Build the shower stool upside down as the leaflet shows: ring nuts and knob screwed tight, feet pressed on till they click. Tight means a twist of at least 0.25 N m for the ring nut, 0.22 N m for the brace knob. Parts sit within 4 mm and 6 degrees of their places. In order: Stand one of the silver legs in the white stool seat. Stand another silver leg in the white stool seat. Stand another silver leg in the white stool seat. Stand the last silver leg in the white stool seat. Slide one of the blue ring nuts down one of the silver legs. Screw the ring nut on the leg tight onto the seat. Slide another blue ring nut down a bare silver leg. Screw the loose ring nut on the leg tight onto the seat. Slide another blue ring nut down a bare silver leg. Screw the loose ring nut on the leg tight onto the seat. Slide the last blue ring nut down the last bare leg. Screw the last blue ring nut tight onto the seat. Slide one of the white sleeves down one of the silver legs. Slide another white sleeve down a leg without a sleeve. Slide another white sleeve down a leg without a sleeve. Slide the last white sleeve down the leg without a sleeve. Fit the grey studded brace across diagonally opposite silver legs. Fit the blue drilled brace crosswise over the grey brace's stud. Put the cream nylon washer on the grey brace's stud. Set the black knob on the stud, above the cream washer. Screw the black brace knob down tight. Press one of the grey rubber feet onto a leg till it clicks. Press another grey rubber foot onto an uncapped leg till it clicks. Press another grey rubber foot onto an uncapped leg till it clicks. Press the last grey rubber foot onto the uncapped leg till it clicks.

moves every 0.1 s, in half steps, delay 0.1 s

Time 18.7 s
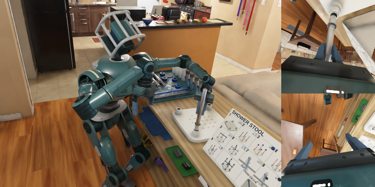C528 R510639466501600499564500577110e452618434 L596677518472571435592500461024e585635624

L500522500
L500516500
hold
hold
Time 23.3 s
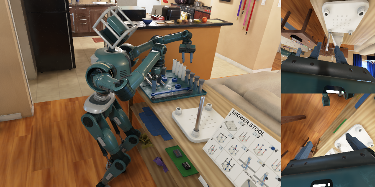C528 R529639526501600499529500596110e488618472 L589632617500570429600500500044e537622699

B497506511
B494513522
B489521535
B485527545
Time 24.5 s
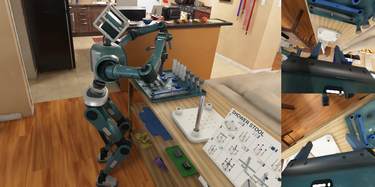C528 R538639588501600500494500600110e517618522 L561632695525571434594500535044e485622752

B495510517
hold
hold
hold
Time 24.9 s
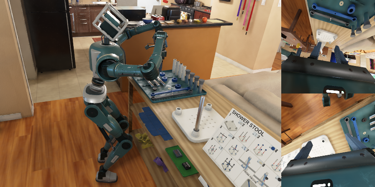C528 R537639596501600500489500599110e520618532 L556632704528571435592500539044e474622760

hold
hold
hold
hold
L485522519514500506500
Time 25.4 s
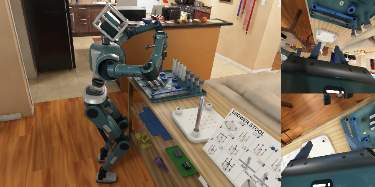C528 R537639596501600500490500599110e520618532 L556632703527571435592500539044e475622759

L469542541529500512500
L462552553537502515500
L462552553537502515500
L463554550537502515500
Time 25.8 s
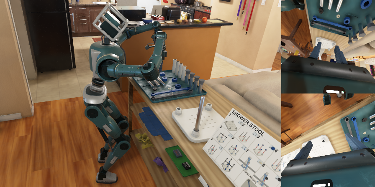C528 R537639596501600500490500599110e520618532 L551639710522582447592500538044e473622760

L465554550539502514500
L472556541537502515500
L476560532538500517500
L483566524538500517500e511492495
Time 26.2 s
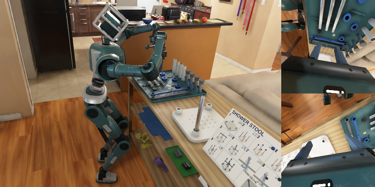C528 R537639596501600500490500599110e520618532 L545651720513595470593499537044e471622761

L486566521539502514500e519496493
L489568519539502514500e524498490
L490568516537502515500
L492568515537502515500
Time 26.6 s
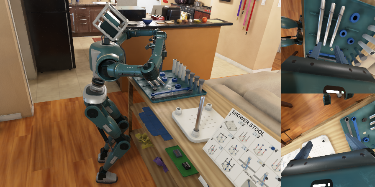C528 R537639596501600500490500599110e520618532 L542665724502600497593499537044e474622760

L491568513537502515500
L493570513537502515500
L495568512536500513500
L495568512539500514500
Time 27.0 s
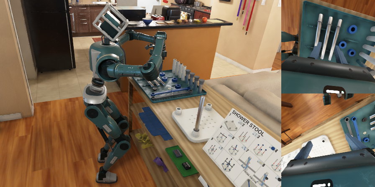C528 R537639596501600500490500599110e520618532 L540681728490596526593500536044e484624755

L493566513539502514500
L495564512537502515500e552516465
L495566512537502515500e555520458
L496564509536500513500
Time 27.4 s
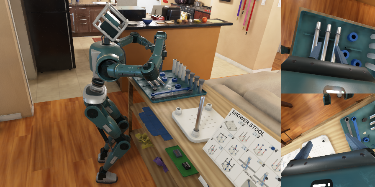C528 R537639596501600500490500599110e520618532 L539695730481584551594500535044e496628747

L495560507533502512500
L496538506522502509500
L499512503
hold
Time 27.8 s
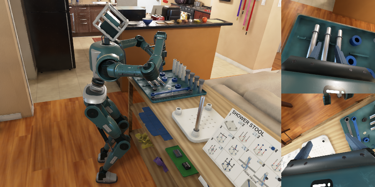C528 R537639596501600500490500599110e520618532 L538705732475570567594500535044e502633741

hold
hold
hold
L498546496
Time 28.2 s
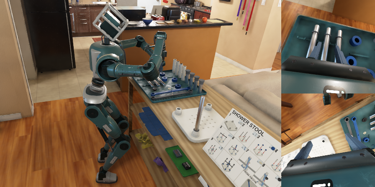C528 R537639596501600500490500599110e520618532 L538705731476571567594500534044e502633741

L497588495499498498500
L497590495
L501558497
L499528498e508510489
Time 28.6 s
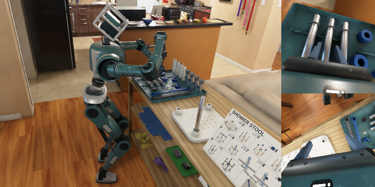C528 R537639596501600500490500599110e520618532 L538719731475571566594500535044e504640739

hold
hold
L500498500500500500460
L501498502500500500460
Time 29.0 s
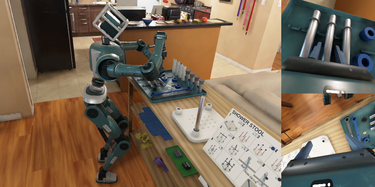C528 R537639596501600500490500599110e520618532 L538721730475571566594500535043e505642737

L500500500500500500461
hold
hold
hold
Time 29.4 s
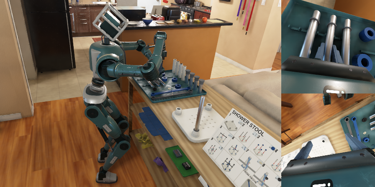C528 R537639596501600500490500599110e520618532 L538721730475571566594499535024e505642737

L500492500
L502454499
L511414499496498497500
L535402489492492488500
L559416483486486480500
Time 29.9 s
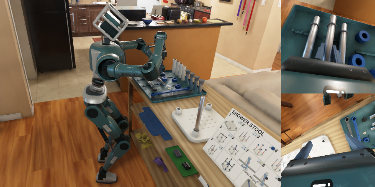C528 R537639596501600500490500599110e520618532 L539713730476572565593499535024e504637739

L579436478483482475500
L585448477481480472500e511476486
L587452476480480470500e518474477
L588450475480480470500e516482478
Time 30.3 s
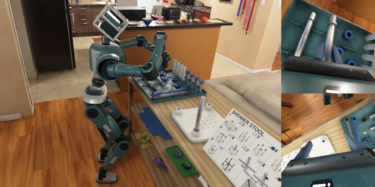C528 R537639596501600500490500599110e520618532 L555697726482584552586488549024e505629737

L590450474480480470500e517488476
L587452476480482470500e519490475
L588450475480482470500e520486469
L588448475480482470500e524484463
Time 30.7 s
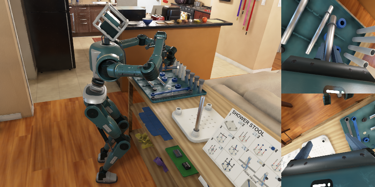C528 R537639596501600500490500599110e520618532 L571687721493592539576480561024e508627733

L587446478480480470500
L581446483480480470500
L570440491480480470500
L562434498480480470500
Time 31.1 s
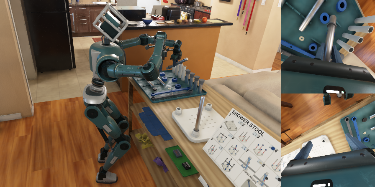C528 R537639596501600500490500599110e520618532 L589676717508597525562476574024e513625726

L550428506480480470500
L540424513480480470500
L530418523481482472500
L524414528481482472500e480472526
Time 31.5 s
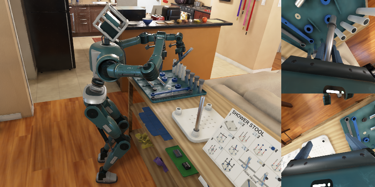C528 R537639596501600500490500599110e520618532 L599662717526596513545476586024e512621725

L519410533478480471500e475468531
L514408536478480471500
L510406537480480470500
L508404538481480472500
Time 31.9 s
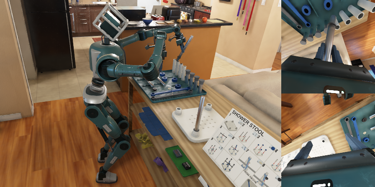C528 R537639596501600500490500599110e520618532 L603643724543590504529482594024e508615730

L509406540481480472500
L509404540480480470500
L509406540480480470500
L508410538482482473500e483474506
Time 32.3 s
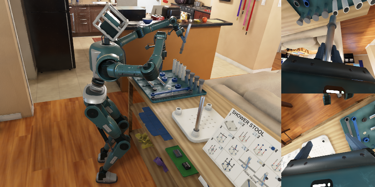C528 R537639596501600500490500599110e520618532 L605621733563577499510493599024e502610736

L506442524487488484500
L502478508
L503498501499500498500
L500500500
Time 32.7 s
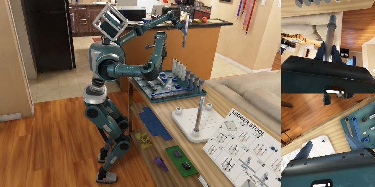C528 R537639596501600500490500599110e520618532 L606611737571571498503501600024e501607736

hold
hold
B500499499
B502496491
